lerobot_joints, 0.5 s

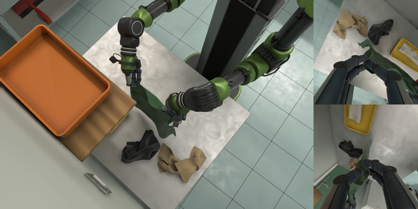R joints 2 -13 117 38 -55 153, 487 -128 1079, 21 34 -91, -88 -34 -33, 0, tips 0 -4 145, 12 3 146, -12 5 147. L joints -12 -2 117 30 -81 130, 492 81 1103, 15 -1 -99, 44 -89 7, 0, tips 0 8 144, 12 -4 146, -12 -3 146. Torso joints 842. Base. Camera 729 210 2141, -21 -19 -96, -66 75 0
{"right_j1.pos": 1.6, "right_j2.pos": -12.6, "right_j3.pos": 117.3, "right_j4.pos": 37.7, "right_j5.pos": -55.3, "right_j6.pos": 152.5, "right_grip.pos": 0, "right_thumb_x.pos": 0.0, "right_thumb_y.pos": -4.1, "right_thumb_z.pos": 145.4, "right_index_x.pos": 11.5, "right_index_y.pos": 3.2, "right_index_z.pos": 146.3, "right_middle_x.pos": -11.5, "right_middle_y.pos": 4.5, "right_middle_z.pos": 147.4, "left_j1.pos": -12.1, "left_j2.pos": -1.6, "left_j3.pos": 116.7, "left_j4.pos": 29.5, "left_j5.pos": -80.7, "left_j6.pos": 130.3, "left_grip.pos": 0, "left_thumb_x.pos": 0.0, "left_thumb_y.pos": 7.8, "left_thumb_z.pos": 144.1, "left_index_x.pos": 11.5, "left_index_y.pos": -4.4, "left_index_z.pos": 145.8, "left_middle_x.pos": -11.5, "left_middle_y.pos": -2.8, "left_middle_z.pos": 145.9, "t1.pos": 842.3, "forward.pos": 0.0, "left.pos": 0.0, "turn_left.pos": 0.0}

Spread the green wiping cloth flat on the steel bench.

{"right_j1.pos": -1.1, "right_j2.pos": -11.2, "right_j3.pos": 119.1, "right_j4.pos": 31.7, "right_j5.pos": -56.2, "right_j6.pos": 152.8, "right_grip.pos": 0, "right_thumb_x.pos": 0.0, "right_thumb_y.pos": 21.4, "right_thumb_z.pos": 129.4, "right_index_x.pos": 11.5, "right_index_y.pos": -16.1, "right_index_z.pos": 135.9, "right_middle_x.pos": -11.5, "right_middle_y.pos": -17.3, "right_middle_z.pos": 135.0, "left_j1.pos": -12.9, "left_j2.pos": -1.7, "left_j3.pos": 115.0, "left_j4.pos": 26.2, "left_j5.pos": -76.6, "left_j6.pos": 134.7, "left_grip.pos": 0, "left_thumb_x.pos": 0.0, "left_thumb_y.pos": -14.6, "left_thumb_z.pos": 131.5, "left_index_x.pos": 11.5, "left_index_y.pos": 13.0, "left_index_z.pos": 136.5, "left_middle_x.pos": -11.5, "left_middle_y.pos": 15.0, "left_middle_z.pos": 136.1, "t1.pos": 842.3, "forward.pos": 0.1, "left.pos": 0.0, "turn_left.pos": 0.0}
